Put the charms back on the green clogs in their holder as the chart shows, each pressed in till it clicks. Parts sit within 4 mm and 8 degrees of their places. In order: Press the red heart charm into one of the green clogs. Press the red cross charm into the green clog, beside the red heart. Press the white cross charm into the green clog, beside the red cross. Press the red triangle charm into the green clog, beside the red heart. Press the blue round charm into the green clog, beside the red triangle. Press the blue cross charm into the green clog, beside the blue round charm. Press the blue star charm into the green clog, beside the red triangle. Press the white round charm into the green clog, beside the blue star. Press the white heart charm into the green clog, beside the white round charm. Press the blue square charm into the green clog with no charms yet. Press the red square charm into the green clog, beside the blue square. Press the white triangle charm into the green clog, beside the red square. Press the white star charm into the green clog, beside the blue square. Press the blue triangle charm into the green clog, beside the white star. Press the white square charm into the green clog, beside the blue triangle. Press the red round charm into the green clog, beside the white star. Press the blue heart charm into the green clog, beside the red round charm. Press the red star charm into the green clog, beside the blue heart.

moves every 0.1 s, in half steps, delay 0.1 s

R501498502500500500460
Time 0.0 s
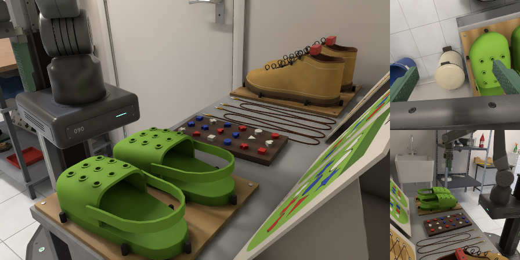C526 R422539357500600500572500570110e420431435

R511500509500490500460
R526502521500476500460
R542502535500466500460
R555504543500464500460
R566506550500462500460
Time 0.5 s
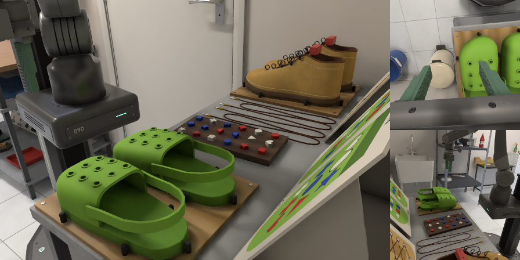C526 R430540363500600500555500584057e422430440

R572508555499462498468
R575510558499464498500
R575510558500464500500
R575510556500464500500
R575510556502464499500
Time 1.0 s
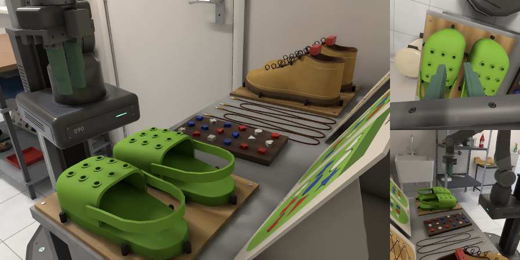C526 R450543378499600500523501597025e426428448

R575512556502464499500
R575514556502462499500
R575514556501462497500
R575514556499464498500
R575516556500464500500
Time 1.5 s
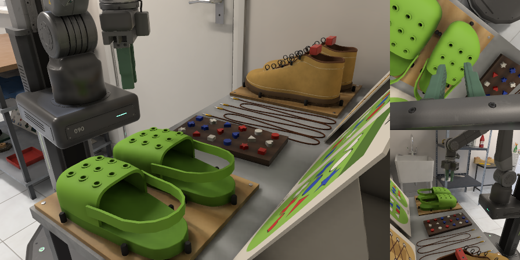C526 R471546393500600499489501599025e431428452

R572518555502464499500
R574520554502464499500
R574522554501462497500
R574524554501462497500
R571526553502464499500
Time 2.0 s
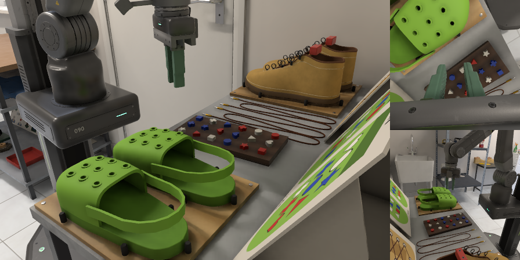C526 R491552407500600500455500590025e441430453

R571530553500464500500
R570534552500464500500
R565540548502464499500
R556546542502464499500
R540548531501462497500
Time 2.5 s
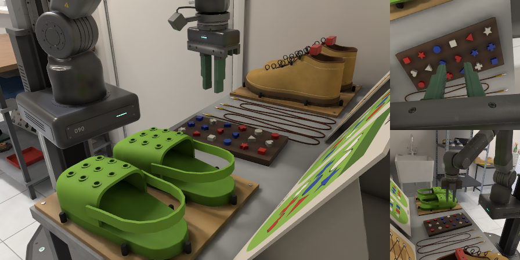C526 R509562421499600500428499570025e456436455

R524544518501464497500
R510530508502474499500
R501512502500488500500
R497502499
hold
